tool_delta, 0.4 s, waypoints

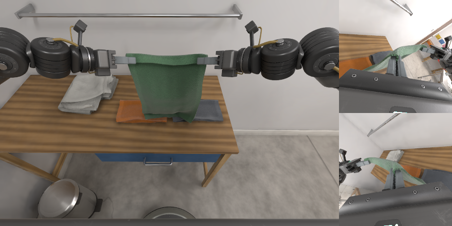R 106 293 442, -74 38 55, 67 43 60, 3. L -126 293 445, 75 38 54, 66 -42 -62, 3. Base. Head 0 52. Camera 1521, 0 79 61, 100 0 0

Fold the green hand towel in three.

R445493493500500500499 L445508492500500500498 B500500500
